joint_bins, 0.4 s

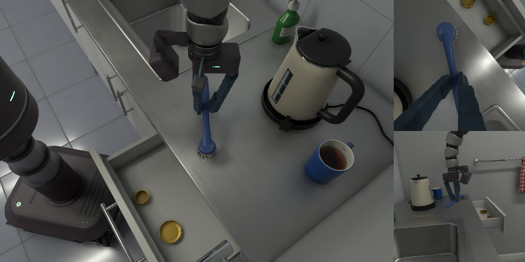R joints -5 21 -7 17 2 17 -87, 622 97 61, 0 -9 -100, -98 -21 2, 20. Torso joints 302. Camera 677 -307 648, -8 49 -87, 98 19 2

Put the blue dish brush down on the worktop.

121 135 122 116 128 139 207 0 128
